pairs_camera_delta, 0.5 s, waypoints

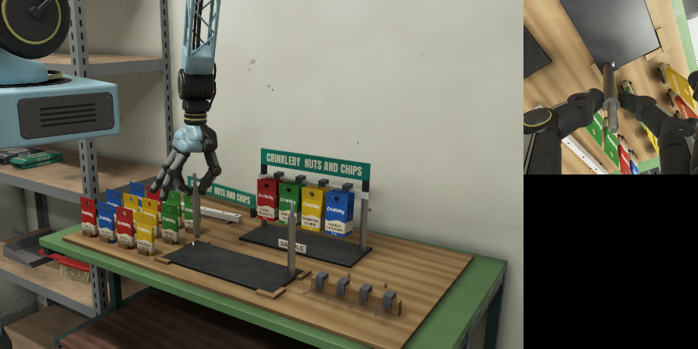R -179 36 1489, -3 97 25, -91 8 -41, 12, tips 0 -19 175, 30 95 176, 0 17 178, -30 106 171. Camera 614, 0 -96 -26

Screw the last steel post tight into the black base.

position x=-8 y=+5 z=-2 rotation rx=-0.3 ry=-0.2 rz=+0.4 grip=-12 thumb thumb_x=+0 thumb_y=+17 thumb_z=-7 index index_x=+0 index_y=+0 index_z=+0 middle middle_x=+0 middle_y=-28 middle_z=-13 ring ring_x=+0 ring_y=+2 ring_z=-1
